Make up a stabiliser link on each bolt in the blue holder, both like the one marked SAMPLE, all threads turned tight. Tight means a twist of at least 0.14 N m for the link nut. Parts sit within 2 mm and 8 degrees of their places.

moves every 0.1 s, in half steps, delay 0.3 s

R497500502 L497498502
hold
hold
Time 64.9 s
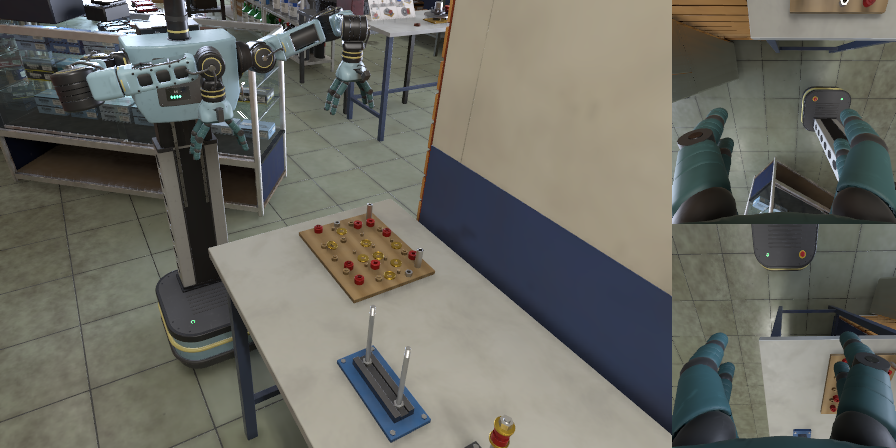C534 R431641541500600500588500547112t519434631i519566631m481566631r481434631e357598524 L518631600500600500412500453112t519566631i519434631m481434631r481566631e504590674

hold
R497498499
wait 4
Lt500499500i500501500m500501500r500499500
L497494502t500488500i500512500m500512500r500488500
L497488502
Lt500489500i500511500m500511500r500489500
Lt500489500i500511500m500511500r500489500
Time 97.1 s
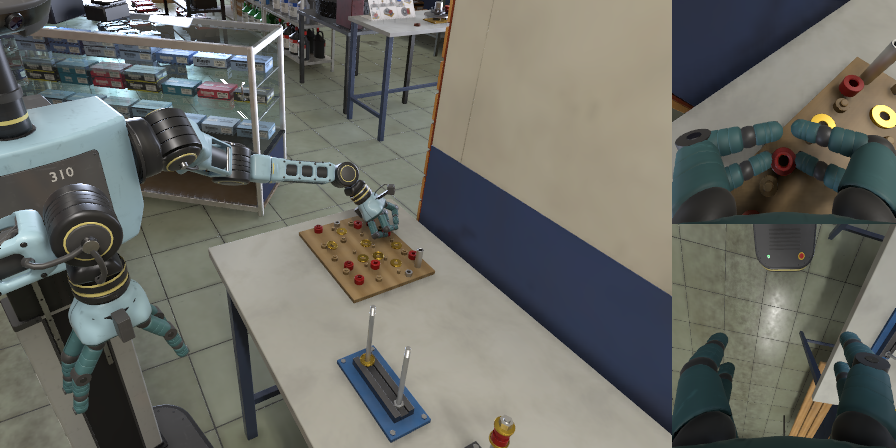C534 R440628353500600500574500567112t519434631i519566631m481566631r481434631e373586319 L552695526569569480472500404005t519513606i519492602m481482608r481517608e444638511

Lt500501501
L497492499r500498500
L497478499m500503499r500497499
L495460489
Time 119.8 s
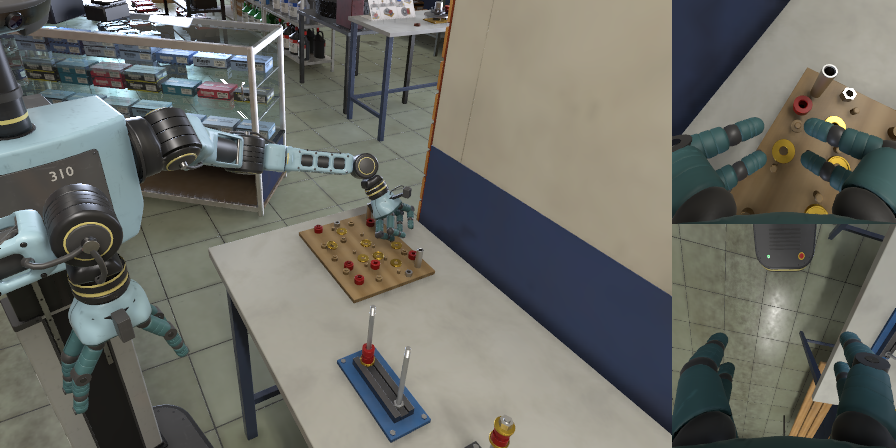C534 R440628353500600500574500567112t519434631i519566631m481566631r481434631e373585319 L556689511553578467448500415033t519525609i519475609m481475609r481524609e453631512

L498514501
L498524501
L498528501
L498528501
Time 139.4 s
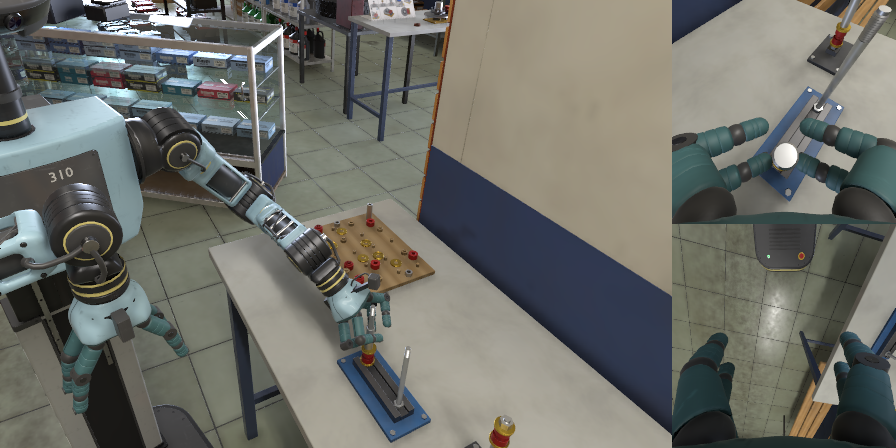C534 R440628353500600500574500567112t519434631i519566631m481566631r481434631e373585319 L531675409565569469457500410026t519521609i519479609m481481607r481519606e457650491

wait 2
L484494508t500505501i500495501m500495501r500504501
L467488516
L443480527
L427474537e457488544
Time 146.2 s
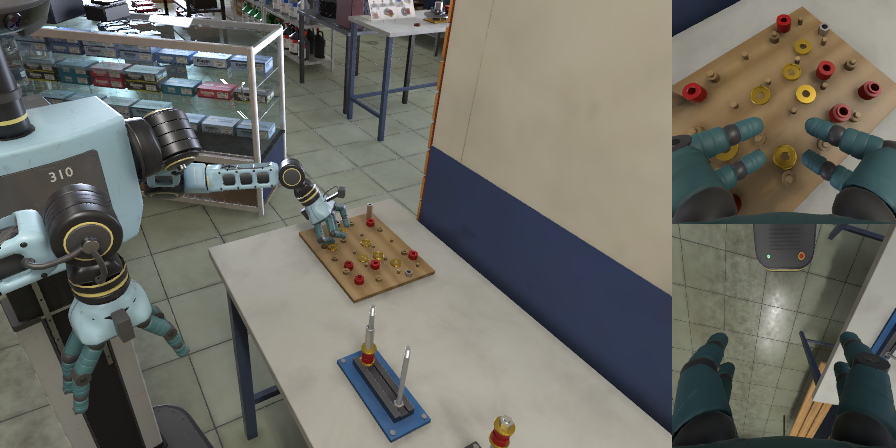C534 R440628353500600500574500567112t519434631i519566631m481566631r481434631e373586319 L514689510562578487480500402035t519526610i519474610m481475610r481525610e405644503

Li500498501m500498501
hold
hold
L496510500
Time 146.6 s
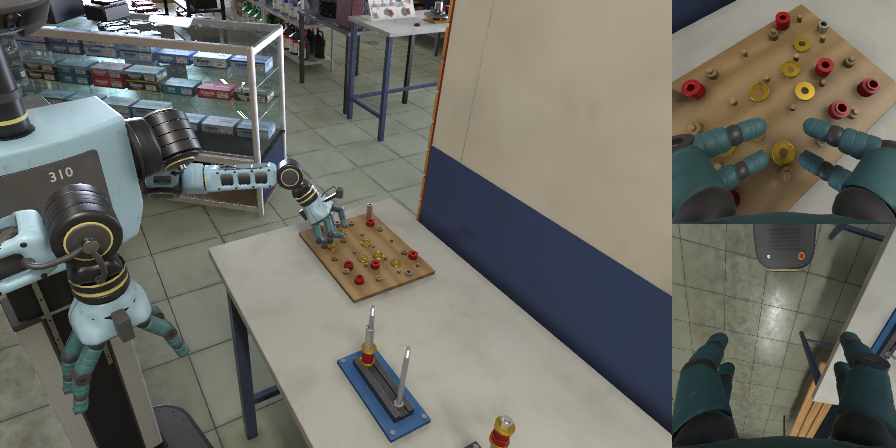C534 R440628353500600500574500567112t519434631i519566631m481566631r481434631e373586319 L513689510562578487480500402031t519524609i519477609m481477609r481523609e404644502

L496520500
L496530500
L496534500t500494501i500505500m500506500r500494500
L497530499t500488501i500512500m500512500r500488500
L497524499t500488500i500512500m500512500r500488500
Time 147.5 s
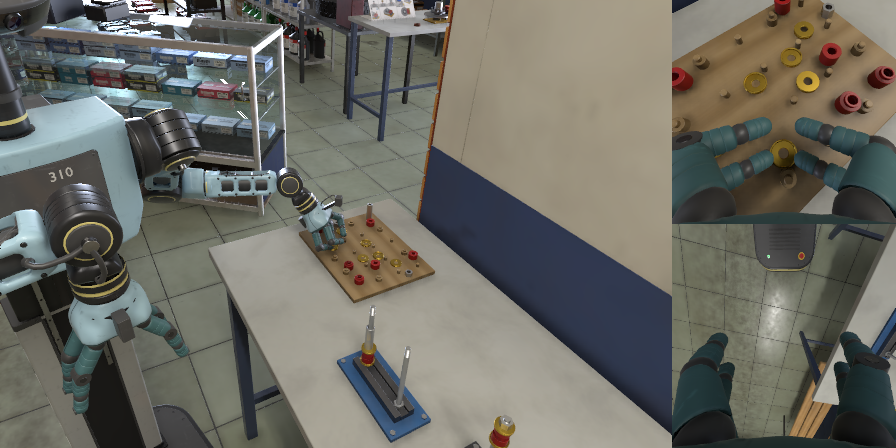C534 R440628353500600500574500567112t519434631i519566631m481566631r481434631e373586319 L513695510562578487480500402015t519515610i519484610m481483610r481517610e404645501

Lt500495497i500508495
Lt500498499i500504498
Li500501500
Li500500501
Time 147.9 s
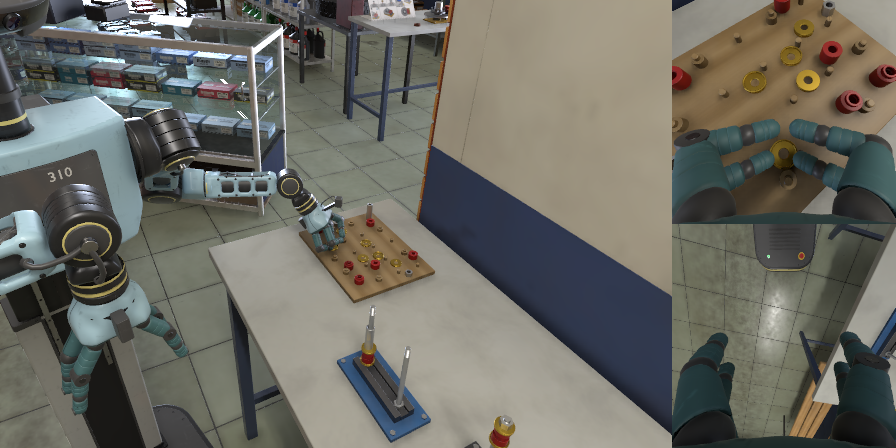C534 R440628353500600500574500567112t519434631i519566631m481566631r481434631e373586319 L513696510562578487480500402004t519511606i519491605m481483609r481517609e405645501

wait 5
L498486501
L501470497
L516448480501502497500
L534436460501504497500e525492520
L555428430500506500500
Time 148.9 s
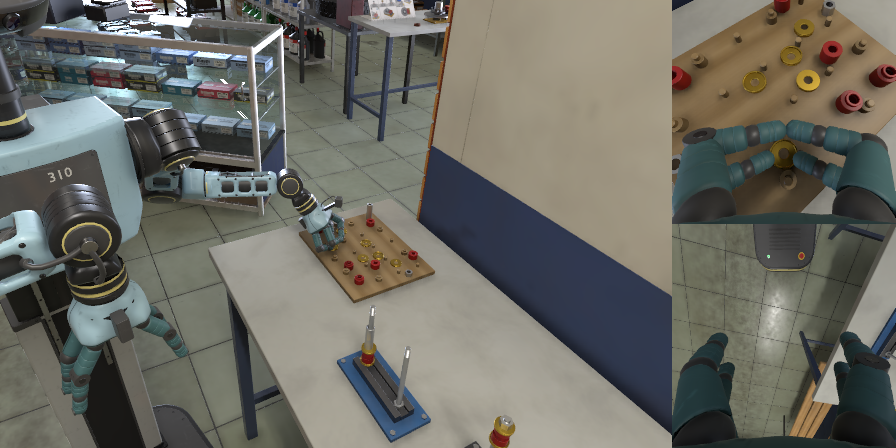C534 R440628353500600500574500567112t519434631i519566631m481566631r481434631e373586319 L513695510561578488480500402000t519509605i519494604m481483609r481517609e405645501

L571426407500508500500
L582422384500510500500
L583420369500510500500
L577420356500510500500
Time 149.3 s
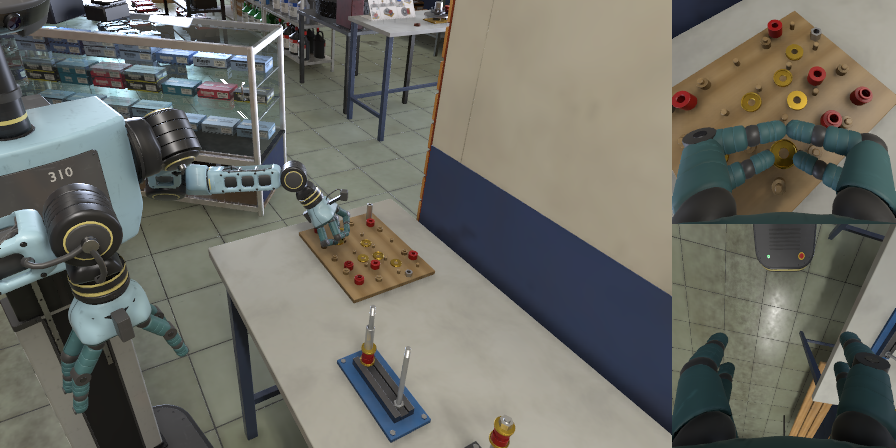C534 R440628353500600500574500567112t519434631i519566631m481566631r481434631e373586319 L519686503561578486478500402000t519509605i519494604m481483609r481517609e410645504

L567420348499510498500
L554420342499512498500e619502493
L542422338499512498500e620494488
L525426335499512498500e620488483
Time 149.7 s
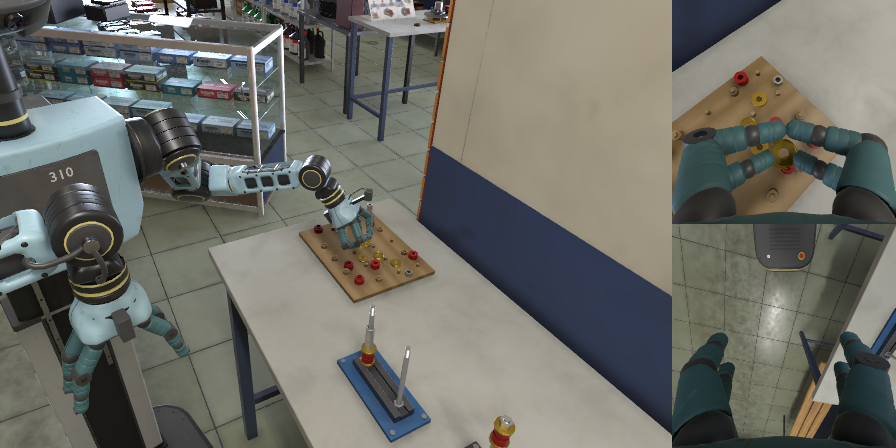C534 R440628353500600500574500567112t519434631i519566631m481566631r481434631e373585319 L532674482560578483473500404000t519509605i519494604m481483610r481517609e428647505

L511430332499512498500
L495434328499512498500
L483438328500512500500
L470446334500512500500
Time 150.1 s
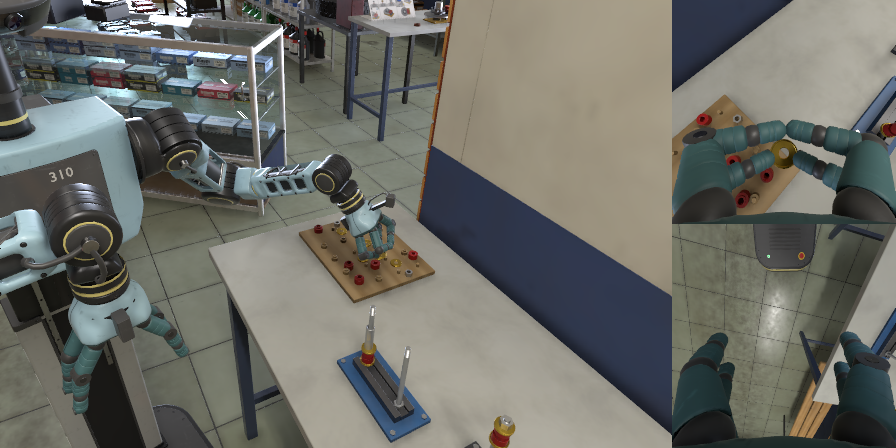C534 R440628353500600500574500567112t519434631i519566631m481566631r481434631e373585319 L539664460559578480468500405000t519509605i519494604m481483610r481517609e442647503

L462456347500512500500e598470452
L458468368499510498500e579474452
L458478389497510499500e561480454
L463492417
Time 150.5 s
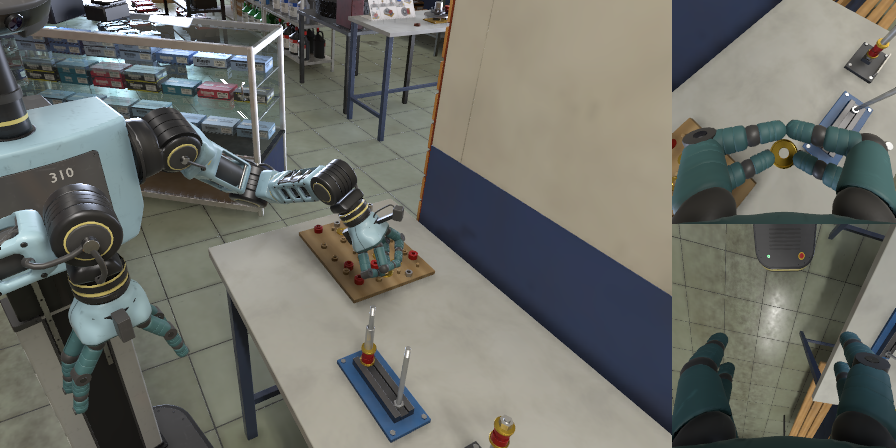C534 R440628353500600500574500567112t519434631i519566631m481566631r481434631e373585319 L538654432558578477462501407000t519509605i519494604m481483610r481517609e460644497

L471504440498506501500
L480508465
hold
hold
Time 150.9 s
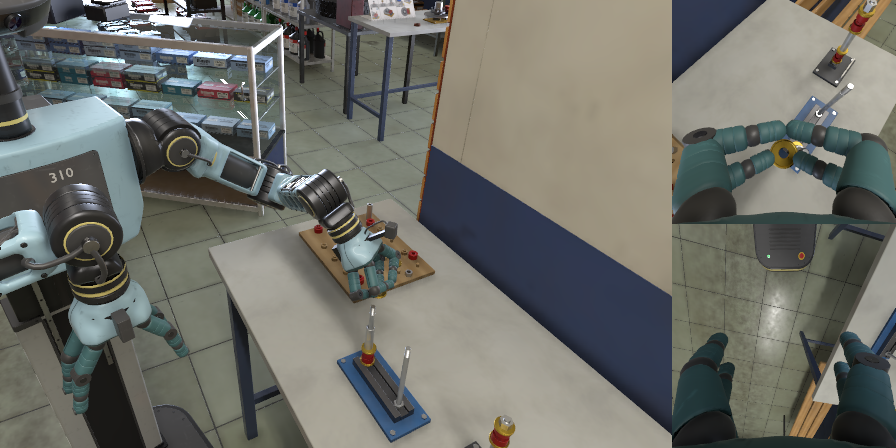C534 R440628353500600500574500567112t519434631i519566631m481566631r481434631e373585319 L532650413558578475459501409000t519509605i519494604m481483610r481517609e471640490

hold
hold
hold
hold
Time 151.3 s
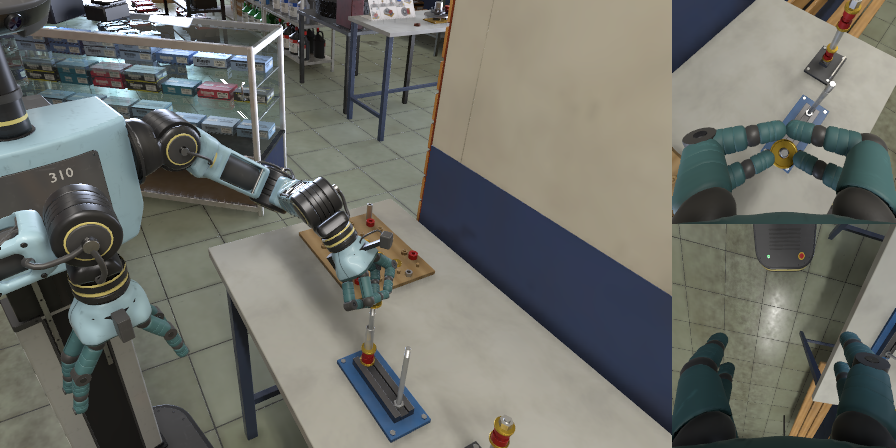C534 R440628353500600500574500567112t519434631i519566631m481566631r481434631e373585319 L530651409557578473457501410000t519509605i519494604m481483610r481517609e472641488

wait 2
L497502499
L497506499
L496508500
L496510500
L496510500
L496512500
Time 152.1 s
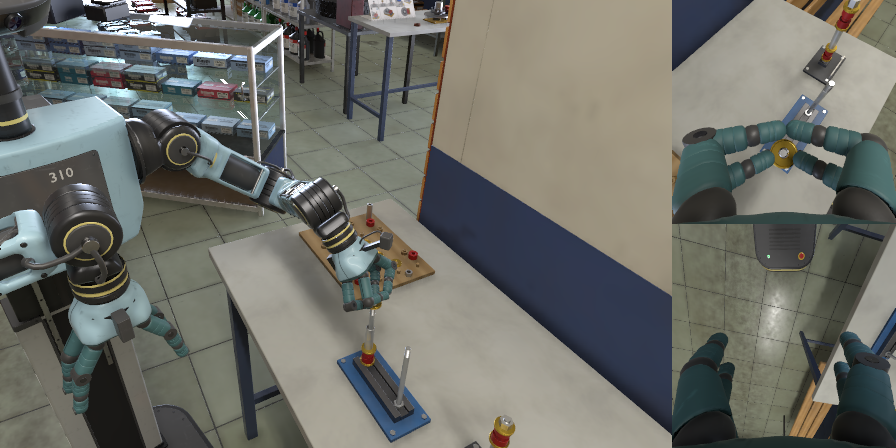C534 R440628353500600500574500567112t519434631i519566631m481566631r481434631e373585319 L530652409557578473457500410000t519509605i519494604m481483610r481517609e472641488

L498516501
L498524501
L498534501
L496544500
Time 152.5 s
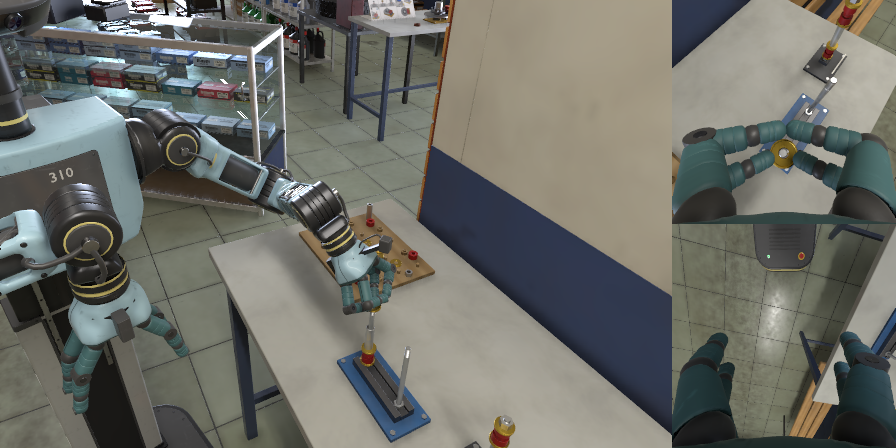C534 R440628353500600500574500567112t519434631i519566631m481566631r481434631e373585319 L530654409557578473457500410000t519509605i519494604m481483610r481517609e471641488

L496548500
L497546499e485508507
L497536499
L497526499
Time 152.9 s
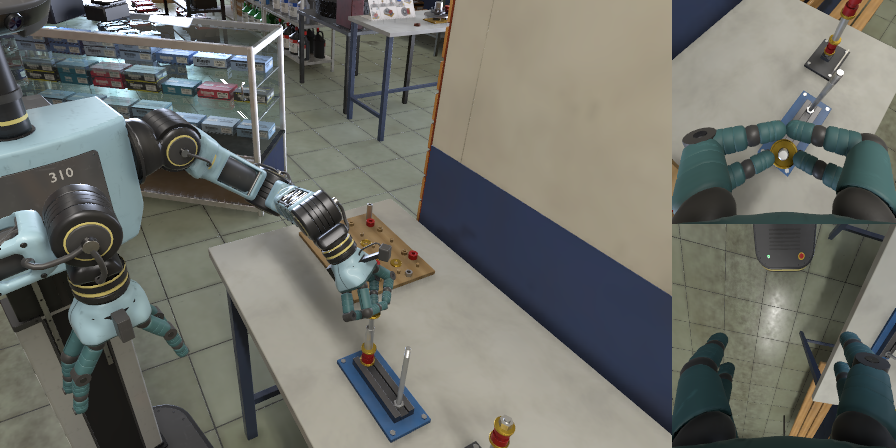C534 R440628353500600500574500567112t519434631i519566631m481566631r481434631e373585319 L530660409557578473457500410000t519509605i519494604m481483610r481517609e468644489

L496516500t500504502i500496502m500508494r500492495
Lt500511504i500487505m500499498r500502499
Lt500516505i500482506m500492500r500508501
Li500484505m500491501r500510501
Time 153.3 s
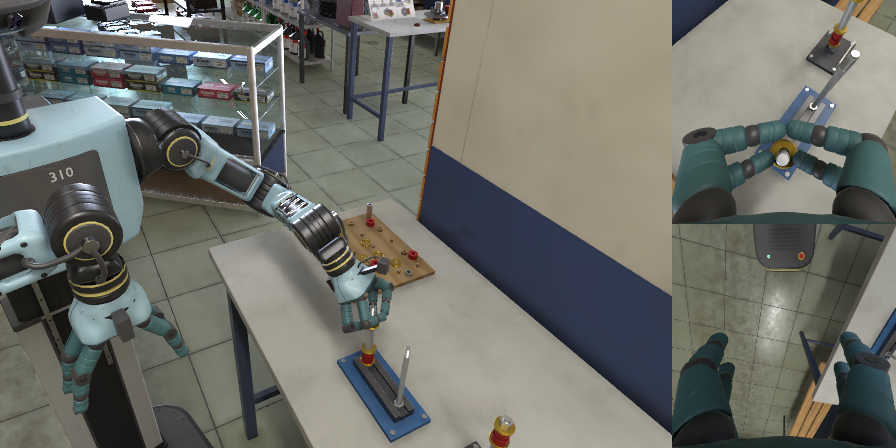C534 R440628353500600500574500567112t519434631i519566631m481566631r481434631e373585319 L530666409557578473457500410000t519509605i519494604m481483610r481517609e467644490

hold
Li500495501r500504501
L498498501
hold
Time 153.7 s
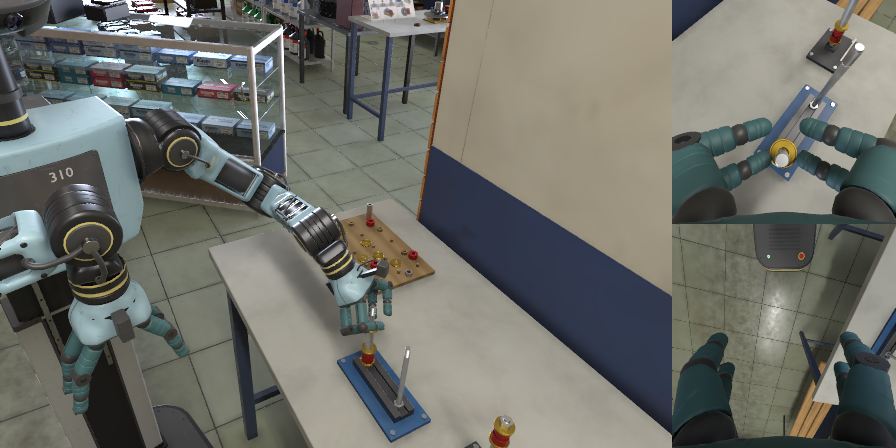C534 R440628353500600500574500567112t519434631i519566631m481566631r481434631e373585319 L530667409557578473457500410030t519524610i519478610m481477610r481523609e467644490

hold
L497480499
L496460500t500498499i500502499m500503499r500497499
L496434500i500503499r500496499
L496414505500502500500i500502499r500498499e530478495
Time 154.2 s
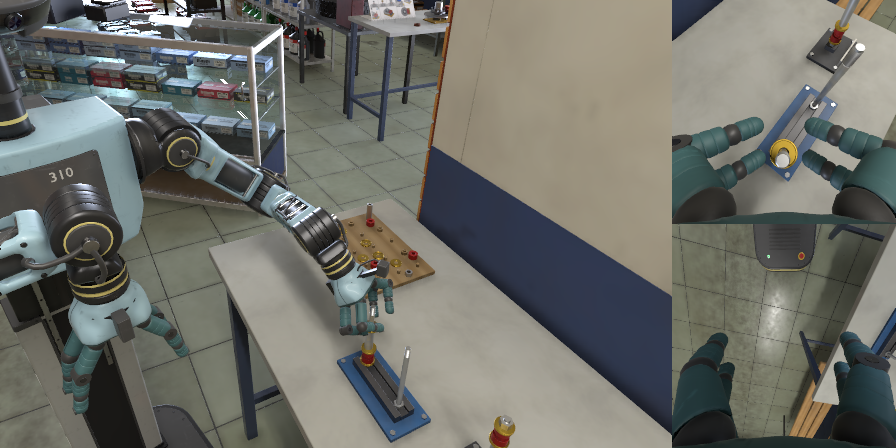C534 R440628353500600500574500567112t519434631i519566631m481566631r481434631e373585319 L530666409557578473457500410034t519525610i519475610m481474610r481526610e467644490

L494402528500512500500t500497498i500505497m500505497r500495497
L491406560500524500500t500499500i500501500m500500499r500500499
L485444602500540500500m500499500
L479490639500552500500t500501501i500498501m500498501r500502501
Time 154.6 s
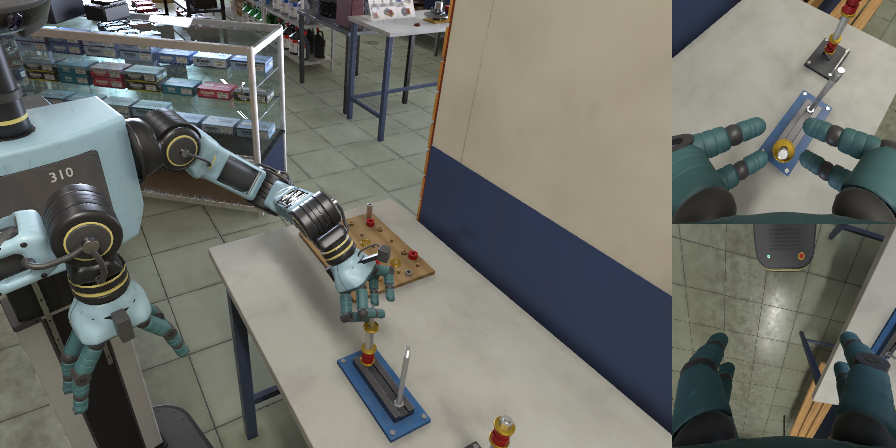C534 R440628353500600500574500567112t519434631i519566631m481566631r481434631e373585319 L530657409557578473456500410031t519523609i519477609m481477609r481523609e469643489

L477534662500560500500r500501501
L478560670501562497500
L478576670501560497500
L477586669501558497500
